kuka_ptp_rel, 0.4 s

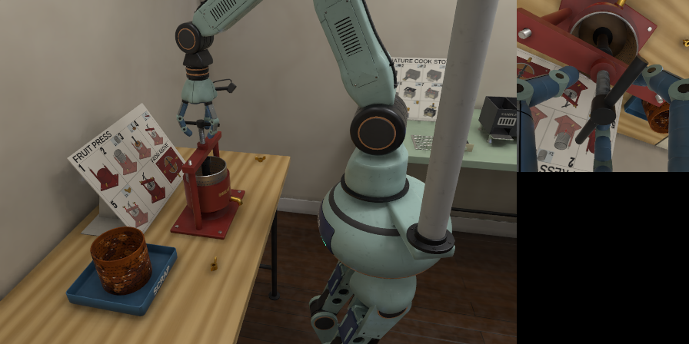R joints 23 16 106 3 53 -100, 430 -178 1089, 3 1 -100, 27 96 2, 55, tips 0 -36 147, 30 17 147, -31 18 147. Torso joints 322. Base. Camera 291 763 1506, -2 -86 -51, -100 3 -2

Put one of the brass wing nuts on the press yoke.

PTP_REL {A1 -1.64, A2 -4.39, A3 -3.46, A4 -0.47, A5 7.90, A6 0.44}
GRIP(45.1)
SET_thumb({thumb_x 0.0, thumb_y 6.1, thumb_z -0.1})
SET_index({index_x -3.8, index_y -2.5, index_z 0.5})
SET_middle({middle_x 3.0, middle_y -1.9, middle_z 0.0})
